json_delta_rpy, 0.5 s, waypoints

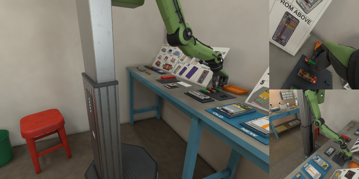R 583 -239 28, 0 0 -100, 98 -19 0, 20, tips 15 29 124, 23 65 125, 6 65 125, -10 40 66. Base. Camera -298 -671 319, 48 80 -35, 86 -52 0

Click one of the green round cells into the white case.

{"arm": {"position": {"x": 0.2, "y": -0.2, "z": -6.4}, "rotation": {"roll": -0.1, "pitch": -0.1, "yaw": -0.1}, "grip": 0.14, "thumb": {"thumb_x": 0.0, "thumb_y": 6.0, "thumb_z": 0.0}, "index": {"index_x": 0.0, "index_y": -4.0, "index_z": 0.0}, "middle": {"middle_x": 0.0, "middle_y": -5.0, "middle_z": 0.0}, "ring": {"ring_x": 0.0, "ring_y": -0.1, "ring_z": 0.3}}, "base": {"forward": -0.1, "left": 0.0, "turn_left": 0.0}}
